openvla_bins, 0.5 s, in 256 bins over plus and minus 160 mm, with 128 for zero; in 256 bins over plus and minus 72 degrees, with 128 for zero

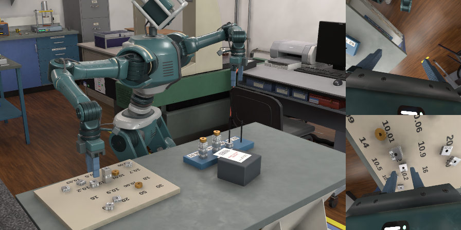R -263 185 1345, 1 95 32, 56 26 -78, 36. L 303 -162 1927, 1 95 32, 41 -30 86, 110. Base. Camera 678, -1 -95 -32

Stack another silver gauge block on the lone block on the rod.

128 134 130 128 128 128 84 128 128 128 128 128 128 255 128 128 128
